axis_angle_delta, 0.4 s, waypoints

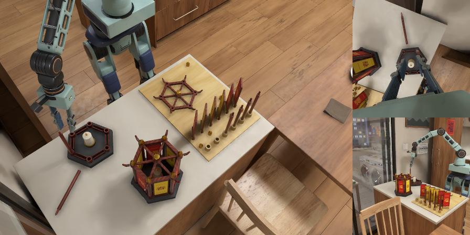R 400 -497 252, 10 -14 -98, -82 -58 0, 34. Base. Camera 1036 -583 1190, -37 37 -85, 66 75 4

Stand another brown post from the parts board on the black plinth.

position: 7.4 13.1 0.1; rotation: -0.43 -0.34 0.84 2.9
base: 0.0 0.0 0.0
